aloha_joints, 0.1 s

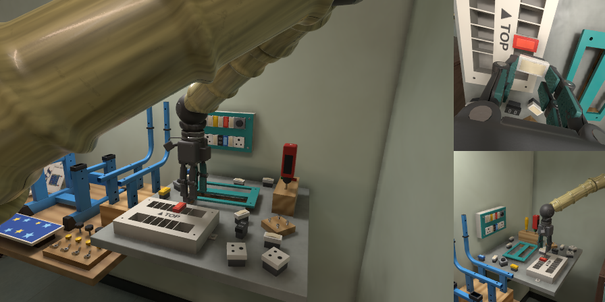R joints 133 41 45 120 -68 -64 -35, 629 -172 110, 1 0 -100, 99 11 1, 44. Torso joints 586. Base. Camera 103 -576 394, 84 48 -25, 50 -87 3
[2.328, 0.708, 0.781, 2.099, -1.184, -1.111, -0.603, 0.39, 0.586, 0.000, 0.000, 0.000]

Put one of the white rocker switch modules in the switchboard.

[2.329, 0.724, 0.774, 2.133, -1.202, -1.109, -0.662, 0.32, 0.586, 0.000, 0.000, 0.000]
